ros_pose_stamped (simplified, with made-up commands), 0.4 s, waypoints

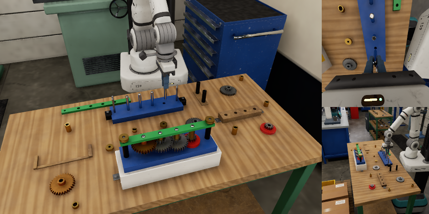R 365 68 123, 0 1 -100, -99 -16 0, 11. Base. Camera 1248 -50 724, -77 9 -63, 12 99 -1
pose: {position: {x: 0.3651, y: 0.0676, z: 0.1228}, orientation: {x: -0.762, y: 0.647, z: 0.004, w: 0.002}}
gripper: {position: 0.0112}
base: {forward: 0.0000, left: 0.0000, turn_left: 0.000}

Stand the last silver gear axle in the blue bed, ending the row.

pose: {position: {x: 0.3647, y: 0.0631, z: 0.1064}, orientation: {x: -0.763, y: 0.647, z: 0.002, w: 0.000}}
gripper: {position: 0.0002}
base: {forward: 0.0001, left: 0.0000, turn_left: 0.000}
